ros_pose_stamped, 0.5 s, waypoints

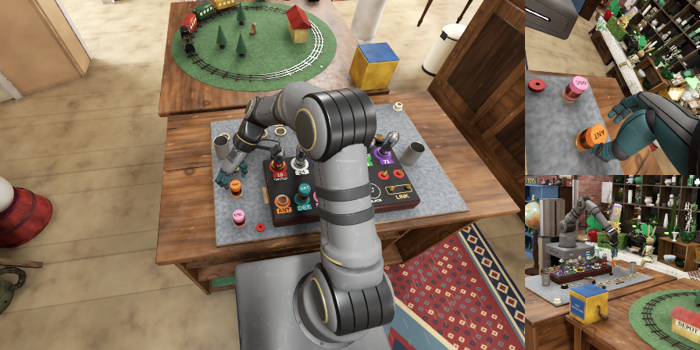R 419 167 98, 0 0 -100, -50 87 0, 46, tips 12 10 104, 17 68 106, 3 68 105. Base. Head -9 56. Camera 10 148 725, 55 -8 -83, -15 -99 0
pose: {position: {x: 0.4192, y: 0.1670, z: 0.0981}, orientation: {x: -0.259, y: 0.966, z: 0.000, w: 0.000}}
gripper: {position: 0.0459}
thumb: {thumb_x: 0.0124, thumb_y: 0.0099, thumb_z: 0.1044}
index: {index_x: 0.0174, index_y: 0.0684, index_z: 0.1055}
middle: {middle_x: 0.0030, middle_y: 0.0684, middle_z: 0.1049}
base: {forward: 0.0000, left: 0.0000, turn_left: 0.000}
head: {pan: -0.150, tilt: 0.980}

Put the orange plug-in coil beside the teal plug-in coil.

pose: {position: {x: 0.4197, y: 0.1658, z: 0.0703}, orientation: {x: -0.259, y: 0.966, z: 0.001, w: 0.001}}
thumb: {thumb_x: 0.0125, thumb_y: 0.0100, thumb_z: 0.1044}
index: {index_x: 0.0174, index_y: 0.0683, index_z: 0.1056}
middle: {middle_x: 0.0031, middle_y: 0.0677, middle_z: 0.1050}
base: {forward: 0.0001, left: 0.0002, turn_left: 0.000}
